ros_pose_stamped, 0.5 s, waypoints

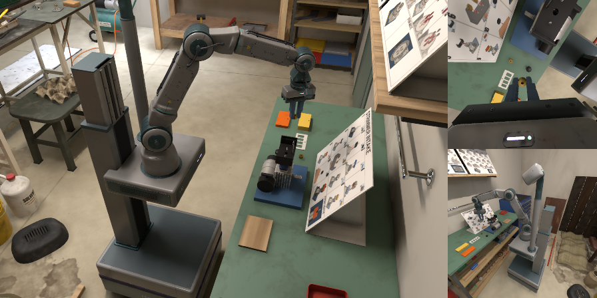R 540 193 224, 0 1 -100, -85 -53 0, 16. Base. Camera 621 -967 987, -23 74 -63, 96 30 0
pose: {position: {x: 0.5399, y: 0.1930, z: 0.2238}, orientation: {x: -0.875, y: 0.485, z: 0.001, w: 0.002}}
gripper: {position: 0.0158}
base: {forward: 0.0000, left: 0.0000, turn_left: 0.000}

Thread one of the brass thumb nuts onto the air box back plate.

pose: {position: {x: 0.5234, y: 0.0893, z: 0.2602}, orientation: {x: -0.997, y: 0.078, z: 0.001, w: 0.003}}
gripper: {position: 0.0110}
base: {forward: -0.0001, left: 0.0001, turn_left: 0.000}
